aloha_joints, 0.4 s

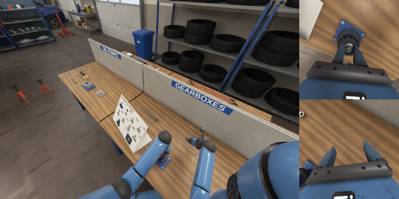R joints 37 -12 107 18 -64 147, 432 -404 127, 57 -8 -82, -14 -99 0, 85. L joints -51 17 81 0 -98 -163, 374 -143 135, 0 0 -100, -56 -83 0, 30. Torso joints 839. Base. Camera 110 -13 947, 69 -11 -71, -16 -99 0
[-0.883, 0.302, 1.417, 0.000, -1.716, -2.850, 0.32, 0.648, -0.205, 1.860, 0.317, -1.125, 2.573, 0.90, 0.839, 0.000, 0.000, 0.000]

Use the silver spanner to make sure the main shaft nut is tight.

[-0.869, 0.277, 1.546, -0.010, -1.793, -2.849, 0.32, 0.579, -0.152, 1.871, 0.290, -1.241, 2.580, 0.90, 0.839, 0.000, 0.000, 0.000]
